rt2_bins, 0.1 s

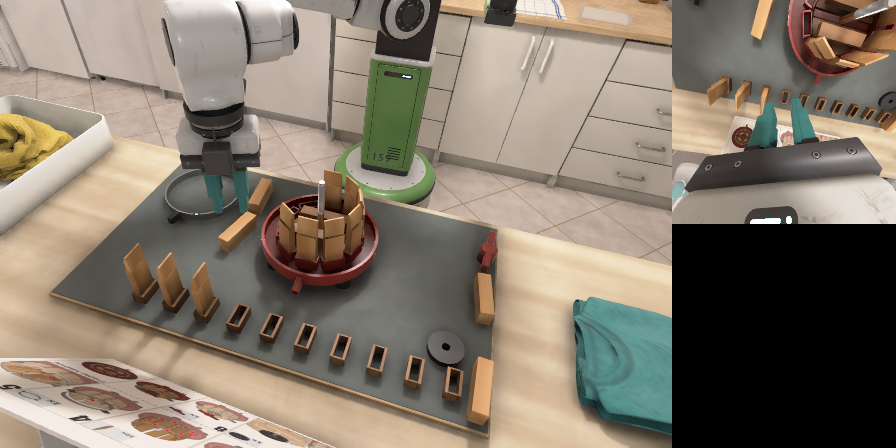R 884 -140 221, 0 1 -100, -35 94 1, 24. Base. Camera 1292 97 614, -71 -15 -69, -24 97 5

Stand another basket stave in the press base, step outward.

0 140 120 117 128 128 106 190 128 128 128
